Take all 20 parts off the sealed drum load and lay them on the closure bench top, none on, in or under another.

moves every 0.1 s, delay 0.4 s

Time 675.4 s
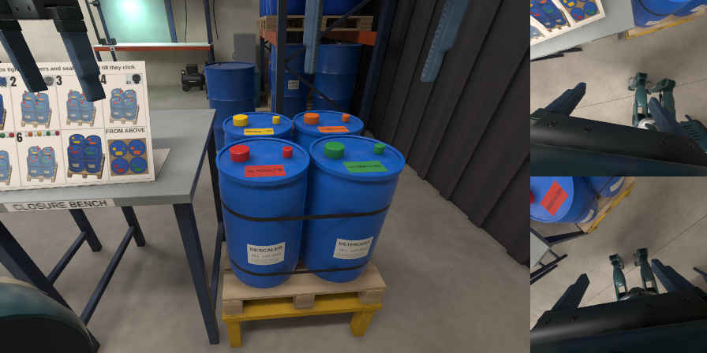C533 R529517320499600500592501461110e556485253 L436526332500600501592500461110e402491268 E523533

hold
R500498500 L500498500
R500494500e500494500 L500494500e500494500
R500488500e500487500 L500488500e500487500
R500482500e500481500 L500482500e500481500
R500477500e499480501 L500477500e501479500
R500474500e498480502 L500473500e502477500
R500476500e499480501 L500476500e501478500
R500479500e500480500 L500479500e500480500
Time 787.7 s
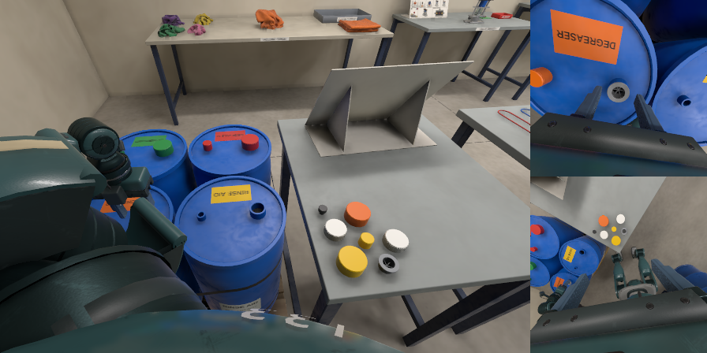C544 R555513309499600500577501436110e561480238 L426622336500600500600500509058e386561273 E540544

hold
L500500500500500500493
Le501504499
L500500500500500500493
hold
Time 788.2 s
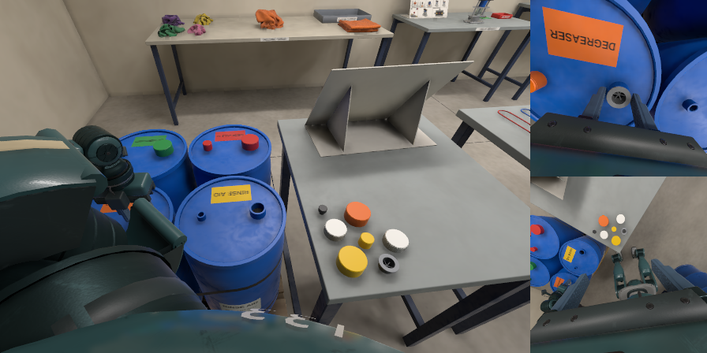C544 R555513309499600500577501436110e561480238 L426626337500600500600500508045e386560274 E540544

hold
L500497500500500500504
L500493499
L500487499
L501481500
L507472501500500500504
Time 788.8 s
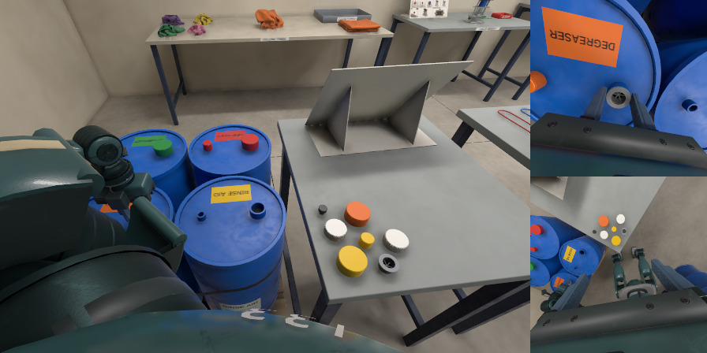C544 R555513309499600500577501436110e561480238 L426626337500600500600500508042e386561274 E540544

L515467503e501499512
L530470506e503499527
L545477508e506495543
L552487509e511490553
L554494510e516488556
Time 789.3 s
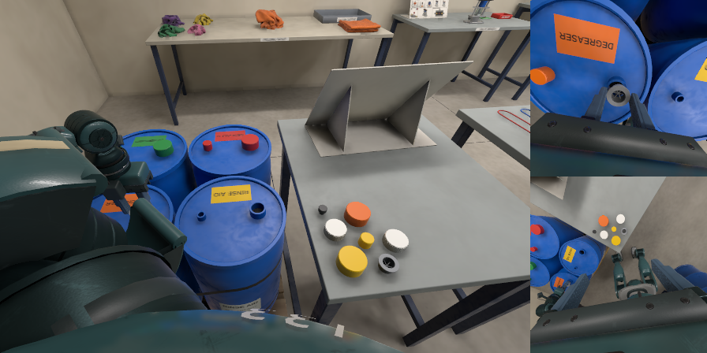C544 R555513309499600500577501436110e561480238 L428616337500600501600500509040e386560274 E540544

L556497510500500500500e520483558
L555499510e526480557
L556500510
L556501510
L556501510
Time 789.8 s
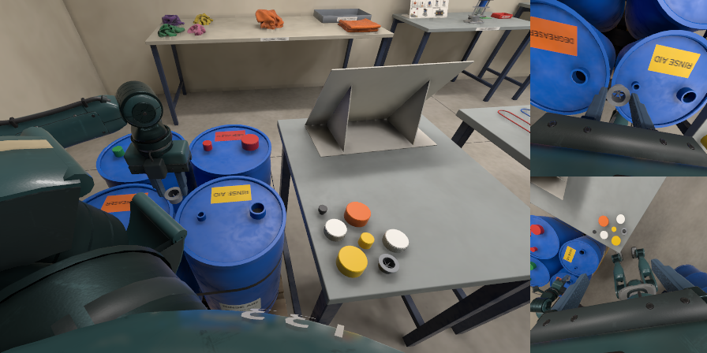C544 R555513309500600500577501436110e561480238 L452608342499600500600501509040e390557296 E540544

L555500510
L556500511
L556500511
L556500511e555483527
L555500510
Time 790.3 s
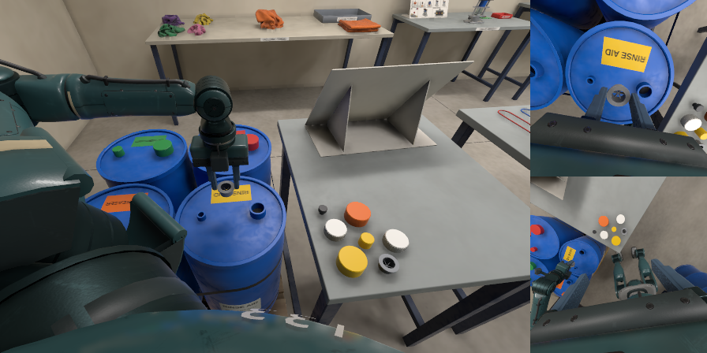C544 R555513309500600500577501436110e561480238 L479608346499600500600501509040e408544325 E540544

L556500511
L556503511
L555507511
L553512510
L543521508
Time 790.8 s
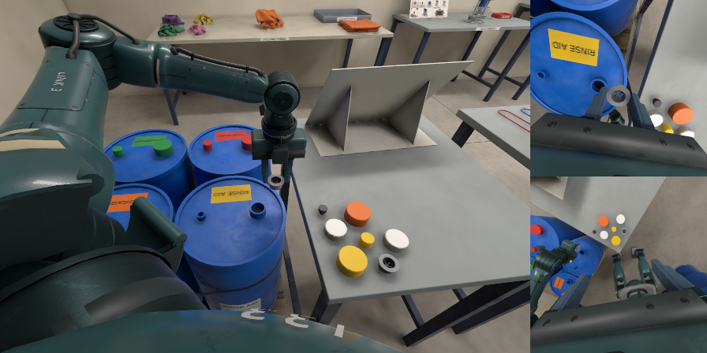C544 R555513309500600500577501436110e561480238 L512607353499600500600501509040e437534342 E540544

L533530507e537513499
Re500500500 L518531505
L506527503
L499520501
L498514500
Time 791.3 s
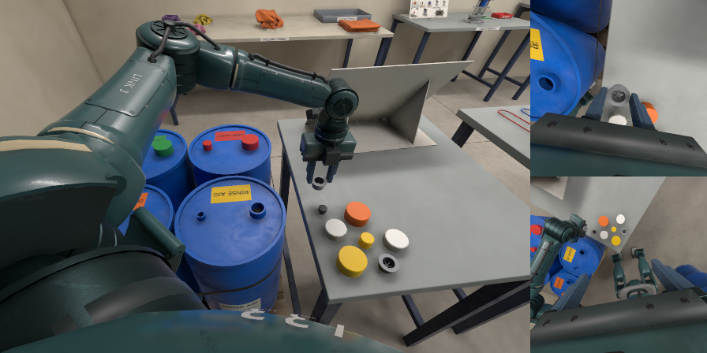C544 R555513309500600500577501436110e561480238 L538614357499600500600501509040e465537346 E540544

L499506501
hold
hold
hold
L500501500500500500512
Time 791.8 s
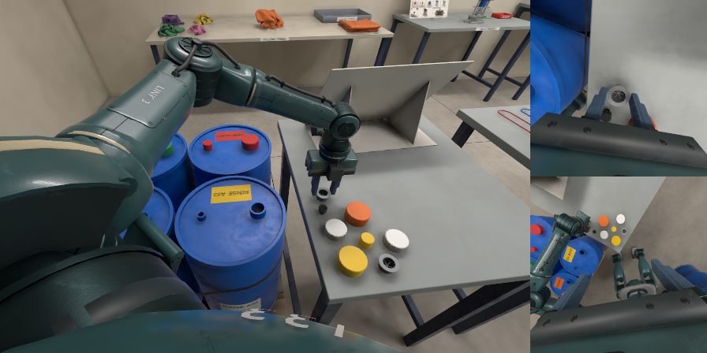C544 R555513309500600500577501436110e561480238 L541625358500600500600500509040e473542346 E540544

hold
hold
L500500500
hold
hold
L500491501
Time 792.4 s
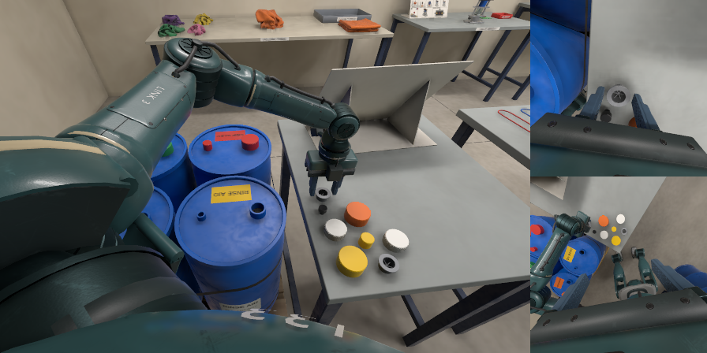C544 R555513309499600500577501436110e561480238 L541626358500600500600500509052e473542346 E540544

L498482504
L491476516
L483477530
L475481540
L470485542500500500496
L464489540e477497500
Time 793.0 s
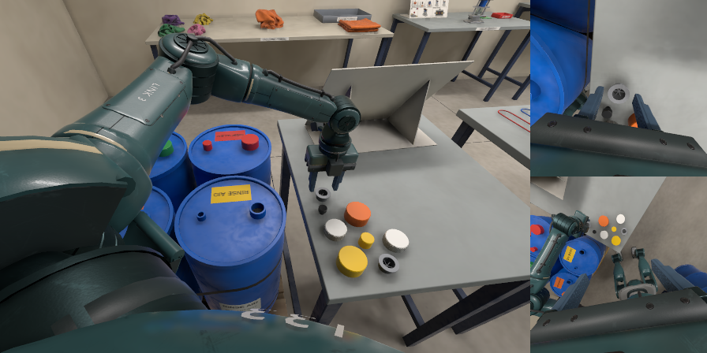C544 R555513309499600500577501436110e561480238 L541622359500600501600500509052e472541346 E540544

L459491537e476498500
L455495531e473499499
L452497525e469499497
L448498518
L446499512
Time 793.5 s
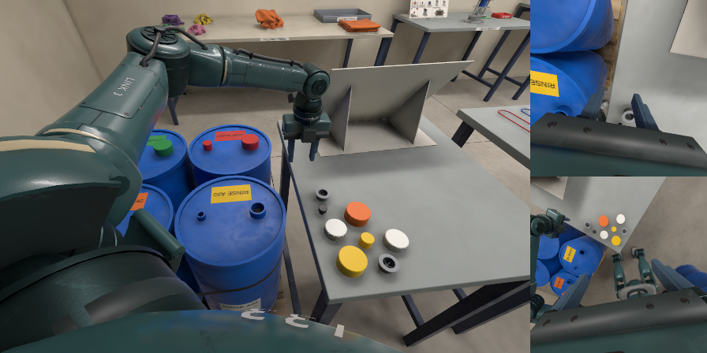C544 R555513309499600500577501436110e561480238 L525612380500600500600500509048e461539346 E540544

L445500505
L445500499
L446500493
L445500488
L446500485
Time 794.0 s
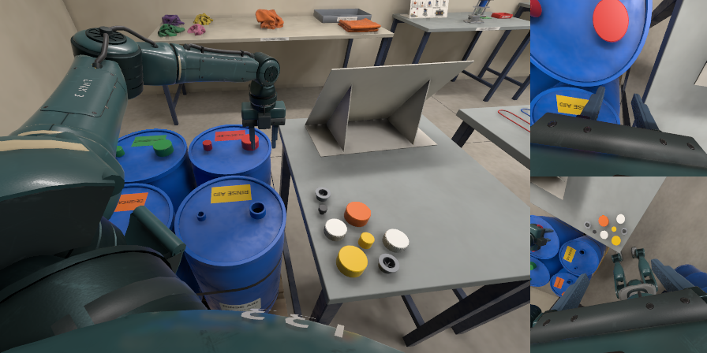C544 R555513309499600500577501436110e561480238 L498611390500600501600500509048e443539344 E540544

L448499482
L449500479
L450500477
L451500476
L451500474e468515459
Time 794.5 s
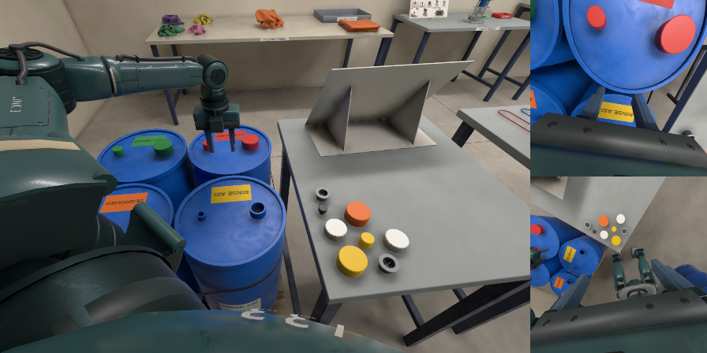C544 R555513309499600500577501436110e561480238 L469611384500600501600499509048e419542333 E540544

L452500471e472518458
L453500470e475518455
L453500470e479516454
L454501469e483513454
L455500468e486510453
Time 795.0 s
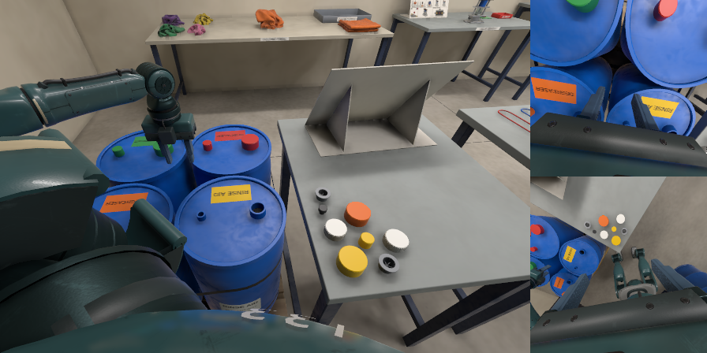C544 R555513309499600500577501436110e561480238 L442611371500600501600500509048e399548314 E540544

L456500467e489508452
L457500466e492505452
L456502465e495503452
L457504466e498502455
L460507467e501502459
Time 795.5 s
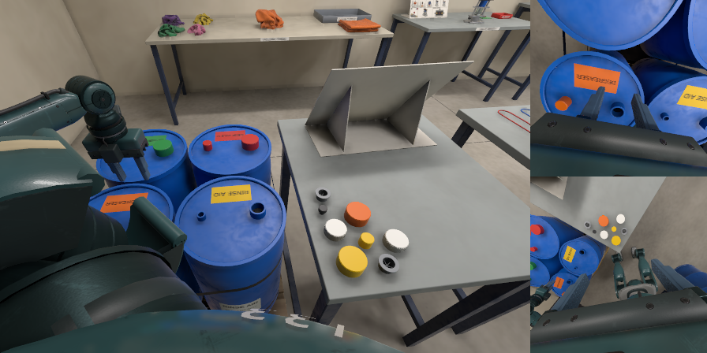C544 R555513309499600500577501436110e561480238 L418611355500600501600500509048e388557288 E540544

L467512473e503504469
L476516480
L486517488
L494514495
L499508499
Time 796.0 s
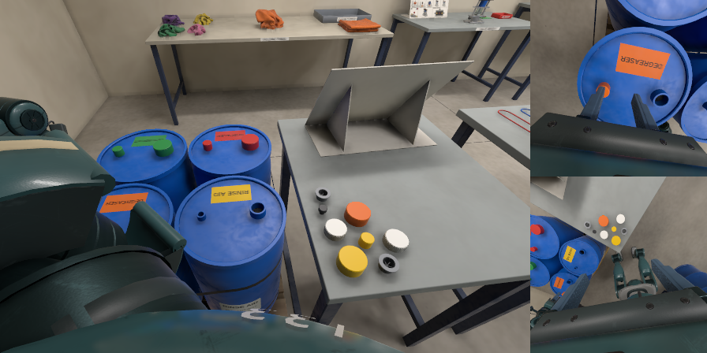C544 R555513309499600500577501436110e561480238 L396613337500600501600500509048e386559264 E540544

hold
hold
L500500500
L500502500
L500509499e499495501
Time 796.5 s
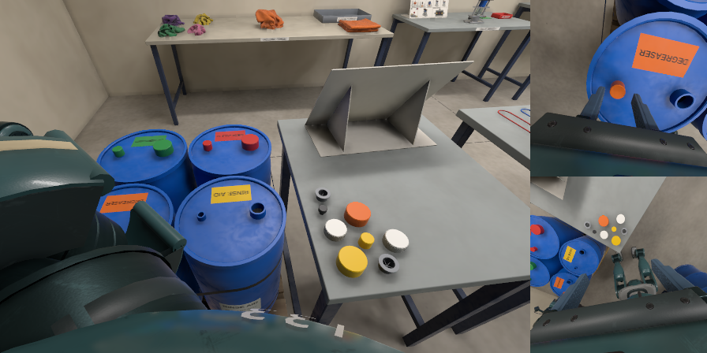C544 R555513309499600500577501436110e561480238 L391620332500600500600500509048e387560257 E540544

L499516499e498491502
L499517499e498491503
L500514500500500500460e498492504
L500508500500500500460e498491503
L500504500500500500460e499494502
L500501499500500500463e499495501
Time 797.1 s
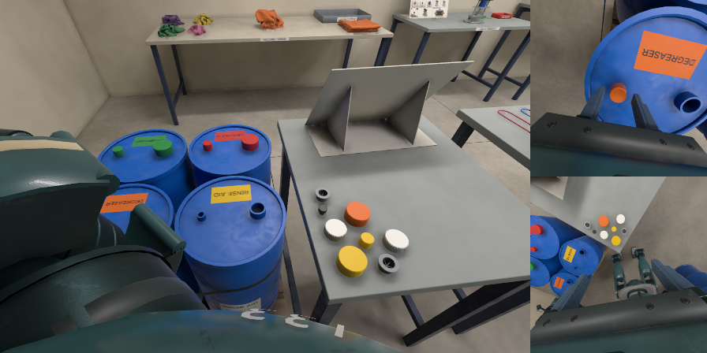C544 R555513309499600500577501436110e561480238 L391624332500600500600500509048e386558257 E540544

Le500499501
hold
hold
hold
hold
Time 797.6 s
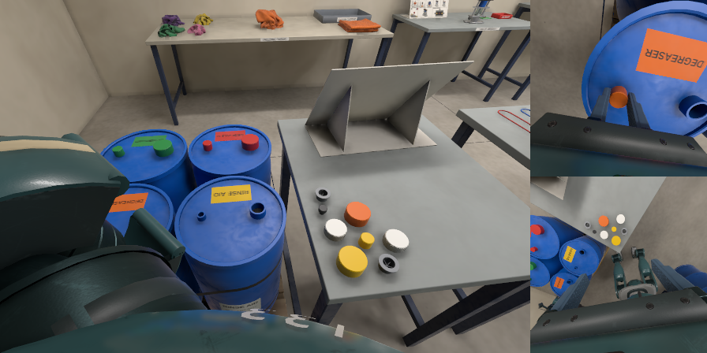C544 R555513309499600500577501436110e561480238 L390627332500600500600500509029e386554259 E540544

L500496500e499494501
L500491500e498487501
L501485500e498482500
L503479501
L513472504
L526470507
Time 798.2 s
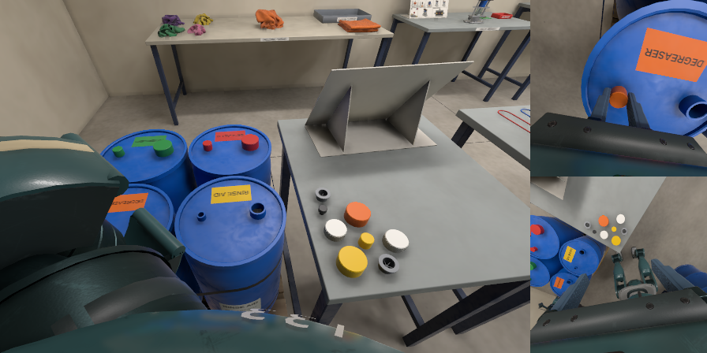C544 R555513309500600500577501436110e561480238 L391627332500600500600500509029e386554259 E540544

L539476510
L548485513e499499525
L552493514e499502531
L553498514e501503537
L553500514e503504540
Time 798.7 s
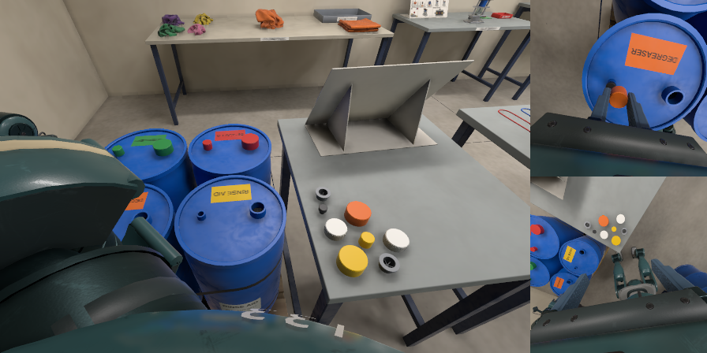C544 R555513309500600500577501436110e561480238 L394616333500600501600500509029e385546260 E540544

L553500515e506502545
L553500515e508501546
L553500514
L553499515
L552500514
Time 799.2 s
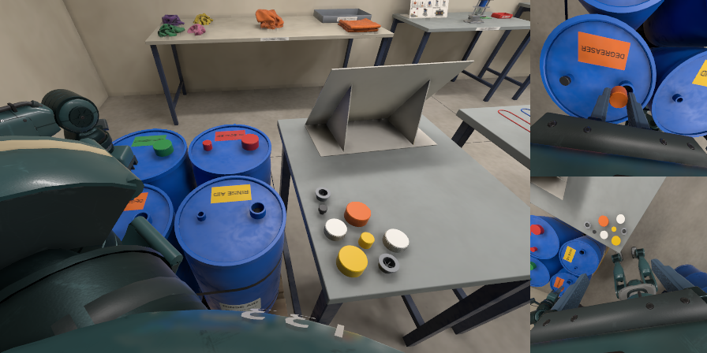C544 R555513309500600500577501436110e561480238 L423611341499600500600501509029e385547277 E540544

L553500514
L553500515
L553500515
L552500515
L553500515
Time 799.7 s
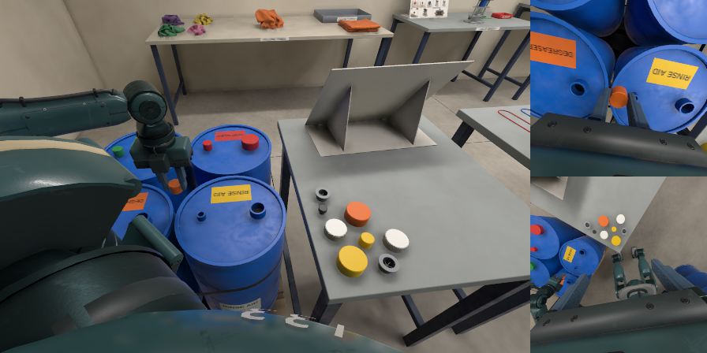C544 R555513309500600500577501436110e561480238 L451610349500600500600500509029e392546303 E540544

L553500514e544497538
L553500514e546496534
L553500515e548497529
L552500515e549498523
L553500515e549497520
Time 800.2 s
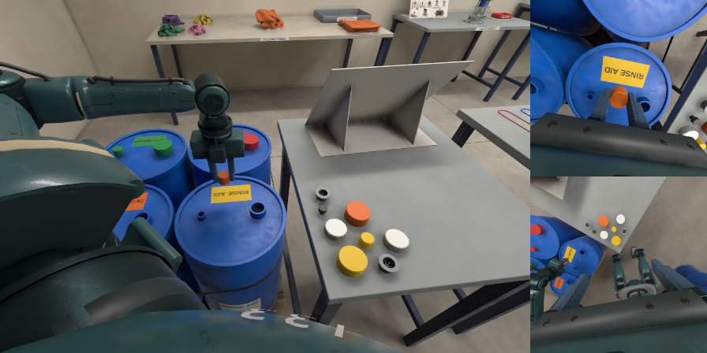C544 R555513309500600500577501436110e561480238 L479610357500600500600500509029e411545328 E540544

L553501515
L553503514
L552508514
L549513514
L540522511
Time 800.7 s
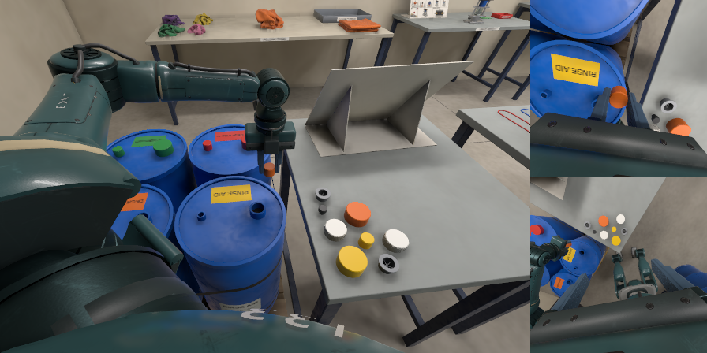C544 R555513309500600500577501436110e561480238 L507611365500600500600500509029e437544342 E540544

L530530508
L515532505
L504527502e508510498
L499520501
L499512501
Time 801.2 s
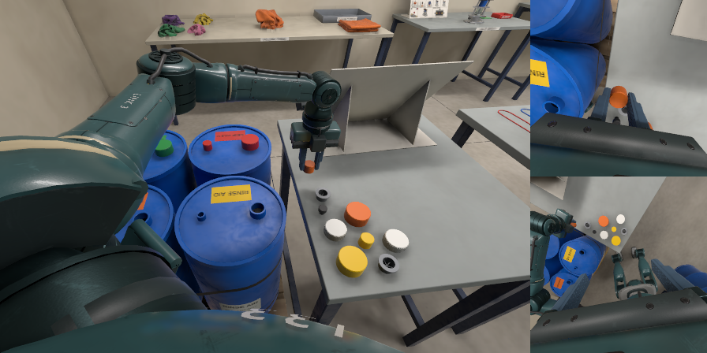C544 R555513309500600500577501436110e561480238 L533616372500600500600500509029e464548346 E540544

L499506500
hold
hold
L499503500500500500512
hold
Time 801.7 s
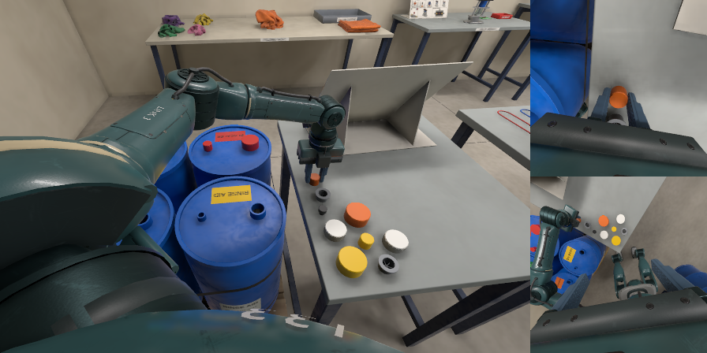C544 R555514309500600500577501436110e561480238 L537629373500600500600500509029e471553346 E540544

hold
L500500500
hold
hold
L500491500
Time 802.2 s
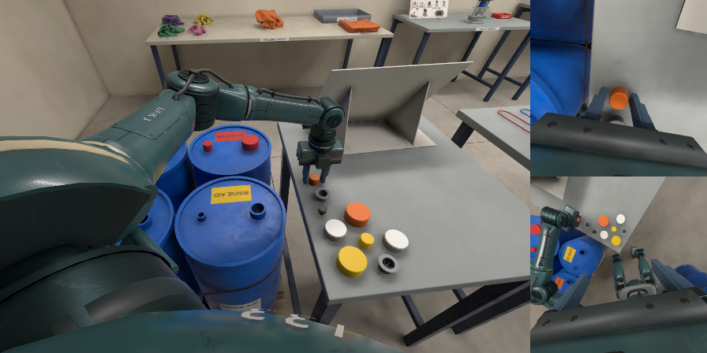C544 R555514309499600500577501436110e561480237 L537630373500600500600500509041e471554345 E540544

L499480499
L492467498
L482462496
L467468492
L455480487e451487499
L448489485e448490493
L446495485
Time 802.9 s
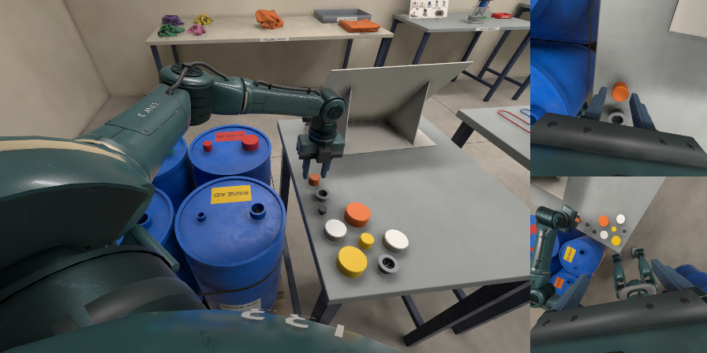C544 R555514309499600500577501436110e561480237 L536622373500600501600500509041e467550346 E540544

L445498485
L445500485
L445501485
L445501485
L446501485
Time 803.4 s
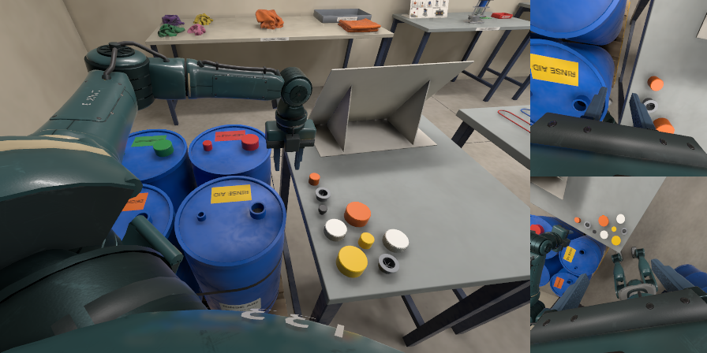C544 R555513309499600500577501436110e561480238 L516611367501600501600499509041e442544344 E540544

L445500485
L446500485
L446500485
L446500485e464503454
L446500485e468504451
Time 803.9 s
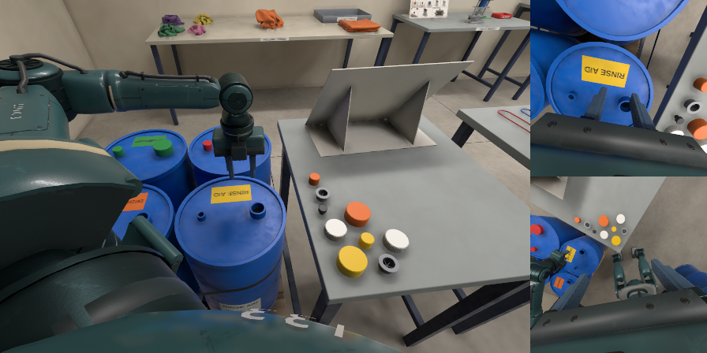C544 R555513309499600500577501436110e561480238 L487611359501600501600499509041e415545331 E540544

L446500485e472505449
L447500486e477504449
L447501486
L446501485
L446500485
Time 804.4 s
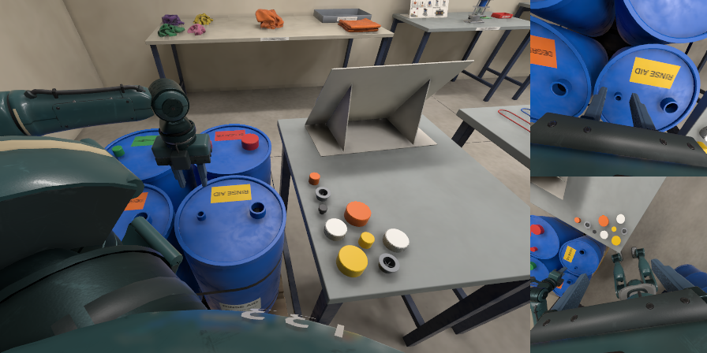C544 R555513309499600500577501436110e561480238 L459610351500600501600500509041e394546307 E540544

L446500486e494500456
L447500486e497500460
L447501486e499501462
L447504486
L450508486
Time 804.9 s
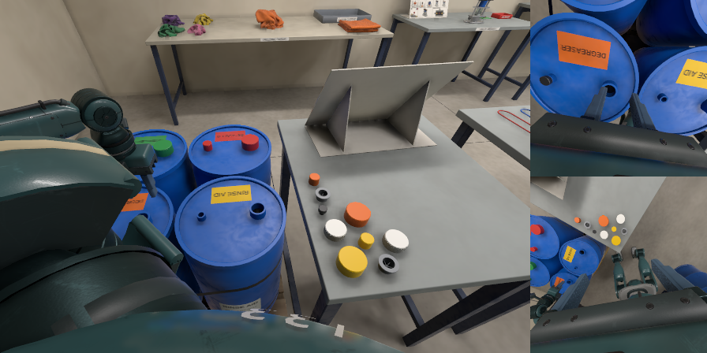C544 R555514309499600500577501436110e561480238 L427611342500600501600500509041e385547280 E540544

L459514488
L470519492
L483519496e501508498
L493515499
L499508500
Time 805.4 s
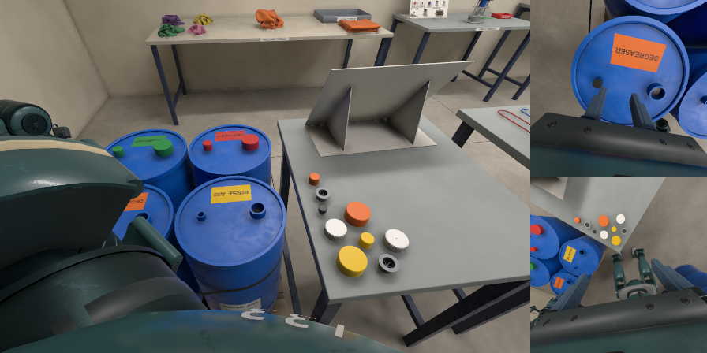C544 R555513309499600500577501436110e561480238 L402612335500600501600500509041e385546261 E540544

hold
hold
hold
L500506500
L500511501
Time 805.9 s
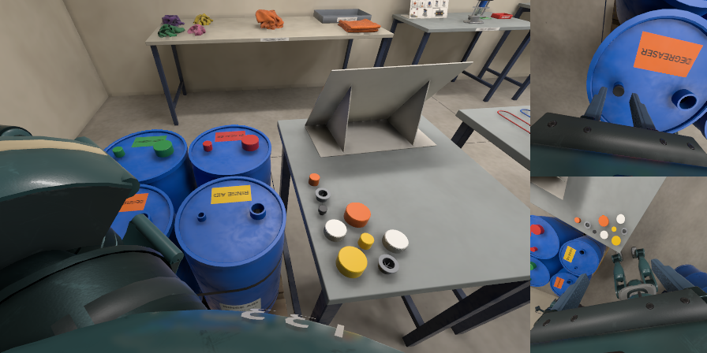C544 R555514309499600500577501436110e561480237 L390621332500600500600500509041e385549259 E540544

L500512501
L500510501500500500460
L500506500
L500503500
hold
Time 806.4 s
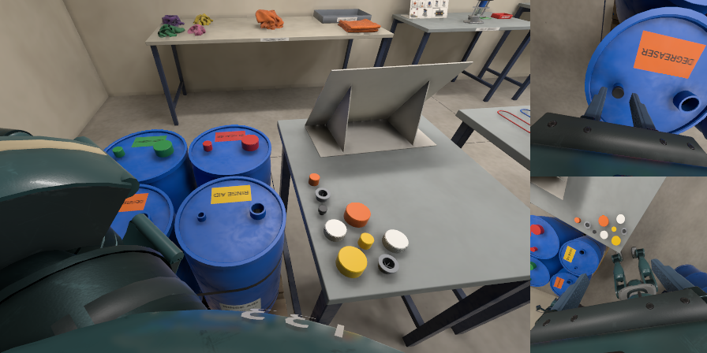C544 R555514309499600500577501436110e561480237 L391623332500600500600500509041e385550259 E540544

hold
hold
hold
hold
L501497500
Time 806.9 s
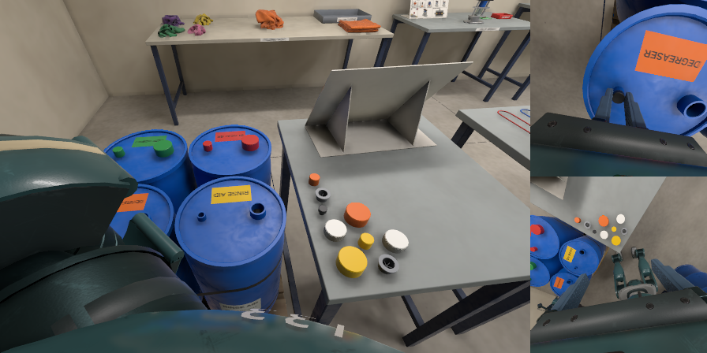C544 R555514309500600500577501436110e561480238 L390626332500600500600500509021e385551260 E540544

L501493500
L501487500
L502484500
L510476501e500495499
L521470503e499493501
Re499502500 L535473505e499494509
L548480507e498496516
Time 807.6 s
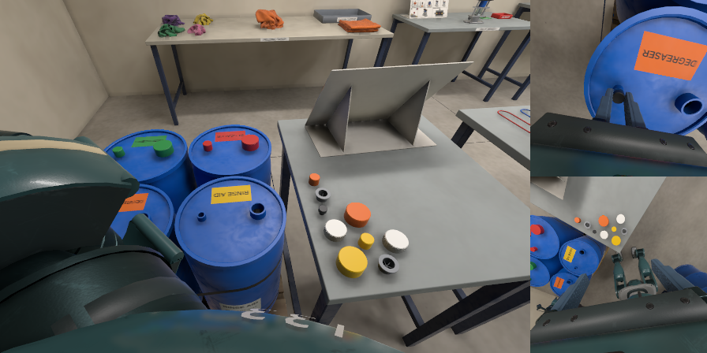C544 R555514309500600500577501436110e561480237 L391625332500600500600500509021e385549260 E540544

L553488509e499499526
L555495508e499502530
L556498508e501503536
L556499508e503502541
L556500509e506501546
